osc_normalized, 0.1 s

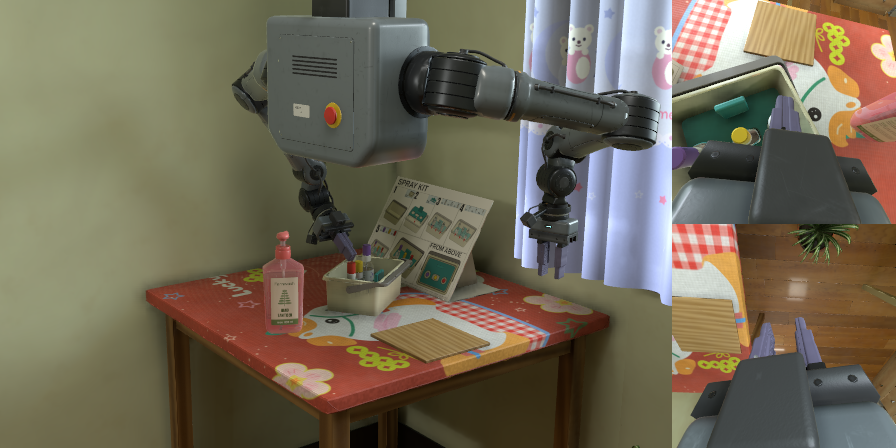R 440 -180 212, 0 0 -100, 15 -99 0, 29. L 337 380 149, -7 -81 -59, -100 9 0, 0. Base. Camera -1212 -1383 815, 63 74 -24, 76 -65 0

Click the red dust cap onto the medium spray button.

[0.000, 0.000, 0.000, 0.000, 0.000, 0.000, 0.37, -0.002, -0.001, -0.013, 0.000, 0.000, 0.000, 1.00, 0.000, 0.000, 0.000]
